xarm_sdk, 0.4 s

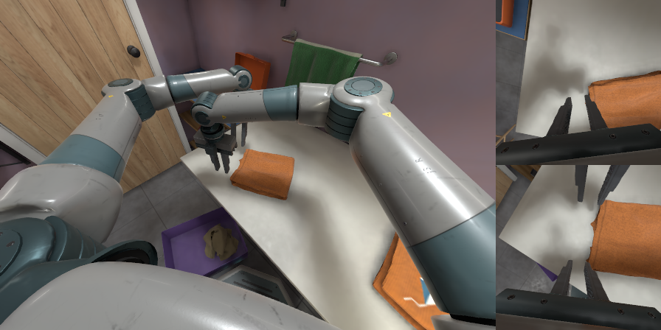R 479 243 67, 4 -2 -100, -3 -100 2, 29. L 639 234 67, -17 0 -99, -4 -100 1, 32. Base. Head 18 50. Camera 129 27 568, 61 20 -77, 31 -95 0
right.set_servo_cartesian([479.5, 243.4, 66.9, 179.0, -2.2, -1.9])
right.set_gripper_position(194)
left.set_servo_cartesian([639.0, 233.8, 66.8, 179.4, 9.8, -2.2])
left.set_gripper_position(213)
base.move(0.0, 0.0, 0.0)
head.move(17.9, 50.1)

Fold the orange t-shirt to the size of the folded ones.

right.set_servo_cartesian([478.4, 209.4, 90.9, 179.6, -2.0, -2.0])
right.set_gripper_position(244)
left.set_servo_cartesian([637.7, 199.6, 90.6, 179.9, 10.0, -2.1])
base.move(-0.2, 0.1, 0.0)
